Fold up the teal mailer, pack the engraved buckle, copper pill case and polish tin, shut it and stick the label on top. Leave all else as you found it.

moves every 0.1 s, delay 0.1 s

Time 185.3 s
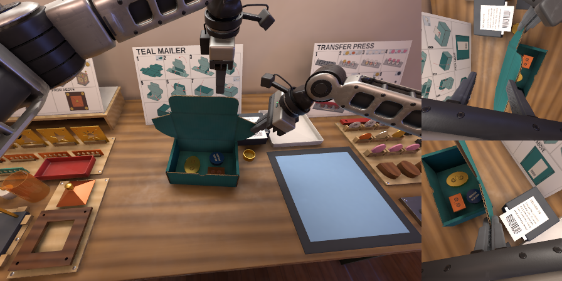C547 R533593344454584528526482595003e610545280 L507561353501598521494521402055e444523311 E503548

L499513485
L499512482
R500502501 L499513482
L499518484
L499522487
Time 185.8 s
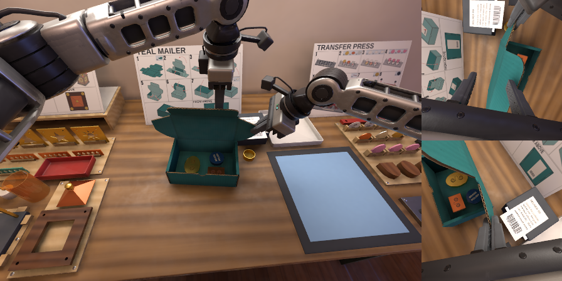C547 R533593343454584530526481595003e611545279 L507567345501598522494522403054e439527311 E503548

L499524491
L500525496
L500525500
L500523501
L500518500
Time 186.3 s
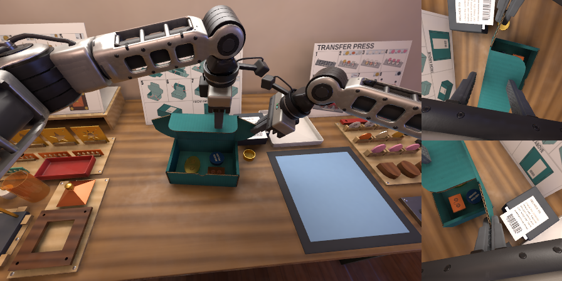C547 R533593343454584529526481595003e611545279 L506580341501598521494521402055e437535310 E503548

L500516501500500500486
L500517504e501503500
L500516508500500500481e502504500
L500514509e503506500
L500513509500500500487
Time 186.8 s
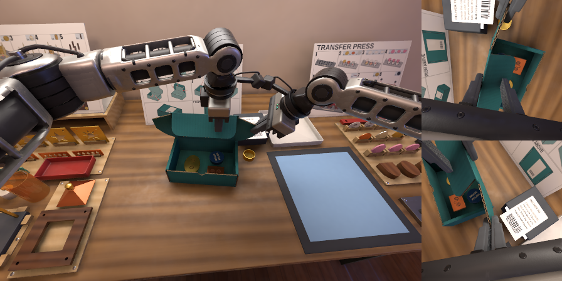C547 R533593344455584530527481595003e611545279 L507586343502598521493521402032e437537310 E503548

L500508510
L499507507
L499504505500499501490
L500502503501499501488
hold
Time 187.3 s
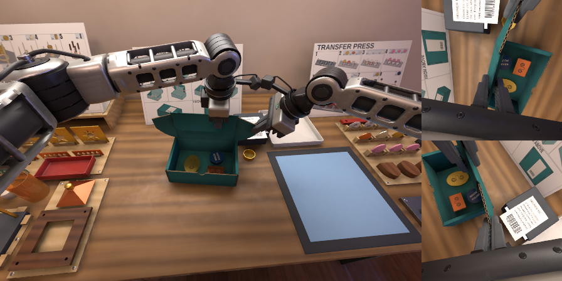C547 R533593343455584530526481595003e611545279 L507589346501598521494521402009e438538310 E503548

hold
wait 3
L500502499500500500527
L500501497
L500498496500500500540
L500490497500500500528
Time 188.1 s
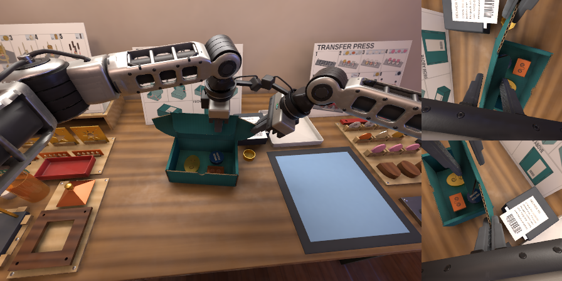C547 R533593343455584529527481595003e611545279 L507589345501598521494521402036e438538310 E503548

L500481496
L498471495
L495467494500500499500
L482475496500501495500
L465487500499502491494
